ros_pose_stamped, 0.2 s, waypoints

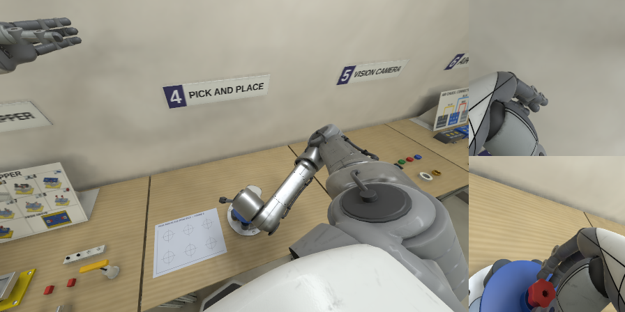R 390 -261 118, 0 0 -100, 64 -77 0, 33, tips 14 24 134, 26 73 136, 6 74 135, -11 47 60. L 694 78 713, -6 -99 9, -100 7 1, 104, tips 9 10 133, 25 -112 135, 7 -113 135, -11 -113 131. Camera 127 -39 761, 61 -35 -71, -49 -87 0
right_pose: {position: {x: 0.3904, y: -0.2611, z: 0.1184}, orientation: {x: 0.941, y: 0.338, z: -0.001, w: 0.001}}
right_gripper: {position: 0.0328}
right_thumb: {thumb_x: 0.0143, thumb_y: 0.0244, thumb_z: 0.1340}
right_index: {index_x: 0.0261, index_y: 0.0728, index_z: 0.1357}
right_middle: {middle_x: 0.0063, middle_y: 0.0741, middle_z: 0.1352}
right_ring: {ring_x: -0.0111, ring_y: 0.0469, ring_z: 0.0600}
left_pose: {position: {x: 0.6945, y: 0.0780, z: 0.7129}, orientation: {x: 0.464, y: -0.489, z: 0.502, w: 0.542}}
left_gripper: {position: 0.1037}
left_thumb: {thumb_x: 0.0088, thumb_y: 0.0099, thumb_z: 0.1331}
left_index: {index_x: 0.0249, index_y: -0.1125, index_z: 0.1348}
left_middle: {middle_x: 0.0065, middle_y: -0.1125, middle_z: 0.1353}
left_ring: {ring_x: -0.0114, ring_y: -0.1132, ring_z: 0.1313}

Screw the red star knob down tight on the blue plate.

right_pose: {position: {x: 0.3902, y: -0.2613, z: 0.1190}, orientation: {x: 0.940, y: 0.341, z: -0.001, w: 0.001}}
right_gripper: {position: 0.0339}
right_thumb: {thumb_x: 0.0143, thumb_y: 0.0236, thumb_z: 0.1340}
right_index: {index_x: 0.0261, index_y: 0.0738, index_z: 0.1356}
right_middle: {middle_x: 0.0063, middle_y: 0.0751, middle_z: 0.1352}
right_ring: {ring_x: -0.0111, ring_y: 0.0463, ring_z: 0.0604}
left_pose: {position: {x: 0.6945, y: 0.0773, z: 0.7128}, orientation: {x: 0.464, y: -0.489, z: 0.502, w: 0.542}}
